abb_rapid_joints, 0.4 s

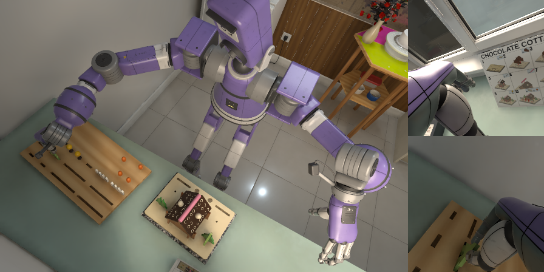R joints 96 54 -85 63 49 -88 111, 539 -524 68, 0 0 -100, -13 -99 0, 3, tips 15 33 124, 16 59 125, 6 44 73, -10 40 65. L joints 100 69 -32 110 62 -114 50, 463 399 396, 0 0 -100, -86 -50 0, 96, tips 15 12 123, 21 -106 124, 4 -106 125, -13 -107 122. Torso joints 437. Base. Camera 802 145 1057, -55 -16 -82, -47 87 14
T_ROB_R: MoveAbsJ [96.0,54.4,-84.5,62.5,49.1,-87.8,111.1], vmax, fine, tool0;
T_ROB_R: g_MoveTo 3.3;
T_ROB_R: Set_thumb [15.2,32.8,123.8];
T_ROB_R: Set_index [15.8,58.6,124.9];
T_ROB_R: Set_middle [6.5,43.6,72.9];
T_ROB_R: Set_ring [-9.9,40.3,64.8];
T_ROB_L: MoveAbsJ [99.6,68.9,-31.7,109.6,62.1,-113.9,50.1], vmax, fine, tool0;
T_ROB_L: g_MoveTo 96.0;
T_ROB_L: Set_thumb [15.1,12.0,123.1];
T_ROB_L: Set_index [21.1,-105.7,124.2];
T_ROB_L: Set_middle [4.0,-106.2,125.3];
T_ROB_L: Set_ring [-12.5,-106.9,121.5];
Set_torso [437.4];
Set_base [0.0,0.0,0.0];

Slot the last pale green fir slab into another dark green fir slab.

T_ROB_R: MoveAbsJ [96.7,54.9,-84.1,63.5,49.1,-89.0,110.8], vmax, fine, tool0;
T_ROB_R: g_MoveTo 0.0;
T_ROB_R: Set_thumb [16.0,45.3,120.1];
T_ROB_R: Set_index [17.8,48.6,120.9];
T_ROB_R: Set_middle [6.5,43.6,68.8];
T_ROB_R: Set_ring [-9.9,40.3,60.2];
